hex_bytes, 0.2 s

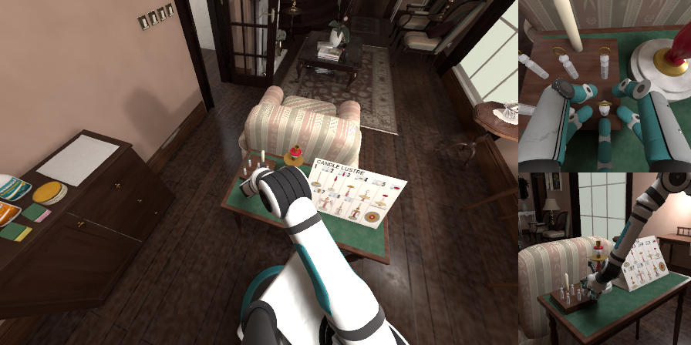R 25 870 546, 28 69 67, 32 58 -74, 42, tips 0 -30 147, 29 -10 147, 15 22 147, -18 25 146, -25 -8 147. Base. Camera 1705, 0 83 56, 100 0 0

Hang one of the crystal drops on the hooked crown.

7F880180A800800800BBB800800800800800800800800800800800800800800800800800800
